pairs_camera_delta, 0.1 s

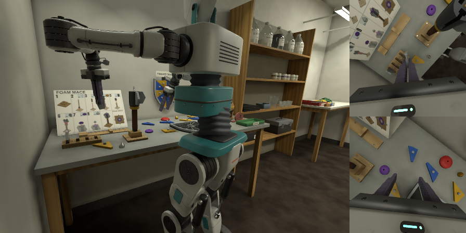R -75 -57 1167, -36 85 38, 50 -17 85, 78. L -396 -78 851, -1 94 34, 98 8 -20, 6. Base. Camera 1100, 3 -98 -21

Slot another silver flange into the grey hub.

R: position x=+0 y=+0 z=+0 | L: position x=+25 y=-29 z=+4 rotation rx=-0.3 ry=+8.7 rz=+1.9 grip=-6 | base forward=+0 left=+0 turn_left=+0.0
